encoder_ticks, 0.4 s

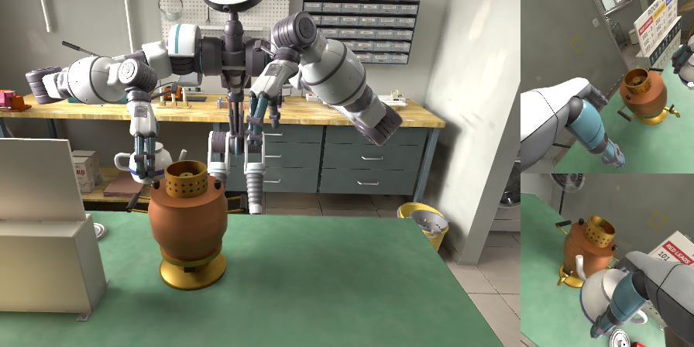R joints 87 66 -62 135 55 -79 57, 590 -216 1066, 1 0 -100, 99 16 1, 112, tips 21 -7 154, 30 126 154, 5 125 155. L joints 86 37 -39 117 61 -100 32, 677 108 1199, -1 0 -100, -90 44 1, 114, tips 22 10 153, 30 -121 156, 6 -127 154. Torso joints 485. Base. Camera 1518 78 1482, -90 2 -43, 1 100 2
3037,2800,1345,3581,2674,1144,2694,112,21,-7,154,30,126,154,5,125,155,3032,2473,1606,3379,2744,914,2408,114,22,10,153,30,-121,156,6,-127,154,485,0,0,2048

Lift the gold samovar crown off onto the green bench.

2931,2830,1289,3585,2540,1234,2732,97,23,29,156,30,101,158,6,112,156,3063,2359,1539,3289,2699,947,2378,115,22,10,153,30,-127,155,6,-127,154,485,0,0,2048
